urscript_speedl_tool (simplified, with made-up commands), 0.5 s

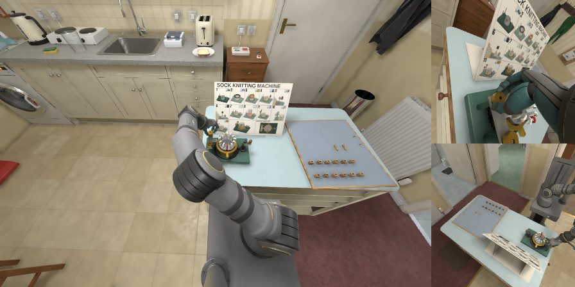R -26 572 486, -1 100 3, 82 -1 58, 21, tips 12 20 105, 20 53 105, 5 55 105. Base. Camera 699, 0 81 59, 100 0 0

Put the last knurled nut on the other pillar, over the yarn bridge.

speedl(in_tool([-0.002, 0.002, 0.000, -0.03, -0.05, 1.38]), a=5)
rq_move(239)
set_thumb([0.002, 0.004, -0.001])
set_index([0.000, -0.001, 0.001])
set_middle([0.000, -0.003, -0.001])
set_base([0.000, 0.000, 0.000])
